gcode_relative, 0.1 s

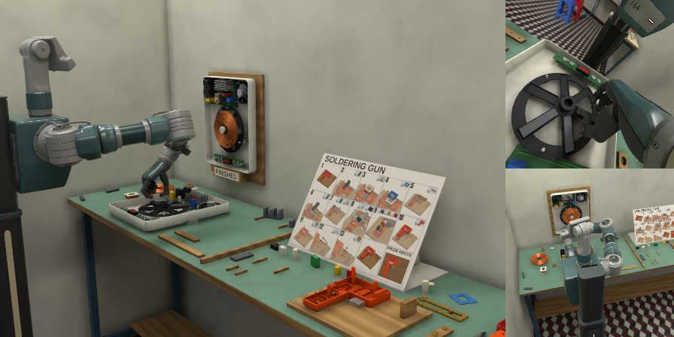R 433 -4 52, -3 -8 -100, -100 3 2, 13, tips 18 27 107, 17 67 108, 6 44 74, -10 40 66, -22 39 60. Base. Camera -513 -1762 605, 60 77 -22, 78 -62 -1

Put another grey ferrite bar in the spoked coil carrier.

G91 G1 X-0.5 Y-0.3 Z12.3 A0.0 B0.0 C0.0 S13.3
